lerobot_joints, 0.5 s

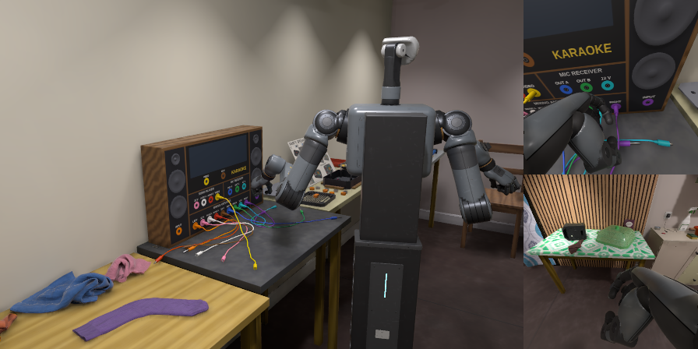R joints -26 14 9 137 -23 -104 125, 309 -497 206, 48 -24 -84, -61 -78 -13, 10, tips 17 28 107, 26 65 109, 6 44 75, -13 40 67. L joints -22 24 13 115 0 -70 93, 413 531 112, 43 -13 -89, -7 -99 11, 10, tips 18 -28 108, 26 -65 109, 6 -44 75, -13 -41 67. Torso joints 773. Base. Camera -1494 158 702, 95 19 -25, 19 -98 -1
{"right_j1.pos": -26.0, "right_j2.pos": 13.7, "right_j3.pos": 9.0, "right_j4.pos": 136.6, "right_j5.pos": -23.4, "right_j6.pos": -103.9, "right_j7.pos": 124.6, "right_grip.pos": 11, "right_thumb_x.pos": 16.9, "right_thumb_y.pos": 27.6, "right_thumb_z.pos": 107.4, "right_index_x.pos": 25.6, "right_index_y.pos": 65.0, "right_index_z.pos": 108.9, "right_middle_x.pos": 5.6, "right_middle_y.pos": 43.7, "right_middle_z.pos": 75.1, "right_ring_x.pos": -13.1, "right_ring_y.pos": 40.3, "right_ring_z.pos": 67.0, "left_j1.pos": -22.4, "left_j2.pos": 24.3, "left_j3.pos": 13.0, "left_j4.pos": 115.2, "left_j5.pos": 0.5, "left_j6.pos": -69.8, "left_j7.pos": 92.8, "left_grip.pos": 11, "left_thumb_x.pos": 17.6, "left_thumb_y.pos": -27.6, "left_thumb_z.pos": 107.8, "left_index_x.pos": 25.6, "left_index_y.pos": -64.9, "left_index_z.pos": 108.9, "left_middle_x.pos": 5.6, "left_middle_y.pos": -44.0, "left_middle_z.pos": 75.4, "left_ring_x.pos": -13.1, "left_ring_y.pos": -40.5, "left_ring_z.pos": 67.0, "t1.pos": 772.6, "forward.pos": 0.0, "left.pos": 0.0, "turn_left.pos": 0.0}

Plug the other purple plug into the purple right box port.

{"right_j1.pos": -25.6, "right_j2.pos": 14.1, "right_j3.pos": 9.2, "right_j4.pos": 137.1, "right_j5.pos": -23.2, "right_j6.pos": -104.7, "right_j7.pos": 124.4, "right_grip.pos": 11, "right_thumb_x.pos": 17.6, "right_thumb_y.pos": 27.3, "right_thumb_z.pos": 107.6, "right_index_x.pos": 25.9, "right_index_y.pos": 65.2, "right_index_z.pos": 108.9, "right_middle_x.pos": 5.6, "right_middle_y.pos": 44.3, "right_middle_z.pos": 75.3, "right_ring_x.pos": -13.1, "right_ring_y.pos": 40.0, "right_ring_z.pos": 67.7, "left_j1.pos": -22.3, "left_j2.pos": 24.5, "left_j3.pos": 13.2, "left_j4.pos": 115.6, "left_j5.pos": 0.8, "left_j6.pos": -70.4, "left_j7.pos": 92.7, "left_grip.pos": 11, "left_thumb_x.pos": 17.6, "left_thumb_y.pos": -27.6, "left_thumb_z.pos": 107.8, "left_index_x.pos": 25.6, "left_index_y.pos": -64.8, "left_index_z.pos": 109.3, "left_middle_x.pos": 5.6, "left_middle_y.pos": -43.9, "left_middle_z.pos": 75.8, "left_ring_x.pos": -13.3, "left_ring_y.pos": -39.9, "left_ring_z.pos": 67.4, "t1.pos": 755.0, "forward.pos": 0.0, "left.pos": 0.0, "turn_left.pos": 0.0}
